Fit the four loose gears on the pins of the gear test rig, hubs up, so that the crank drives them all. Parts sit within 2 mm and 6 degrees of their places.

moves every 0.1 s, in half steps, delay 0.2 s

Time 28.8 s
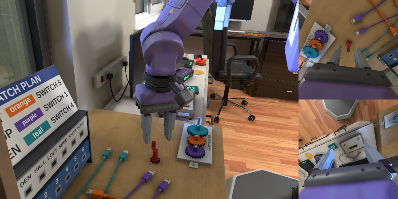C525 R566530470500600500456500410094e622456530 L508581367501600501404501471042e557461385

hold
L500510502
L500520502
L500534500
L500544500500500500481
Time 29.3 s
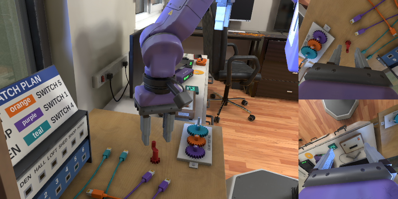C525 R566530470500600500456500410094e622456530 L508582368500600500404500471042e556462385

L500544500
L502540500
L502528500
L500518502
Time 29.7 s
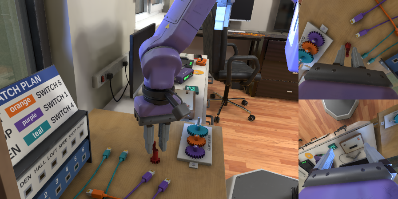C525 R566530470500600500456500410094e622456530 L508589368500600500404500470023e554465384

hold
hold
hold
L502500500500500500477
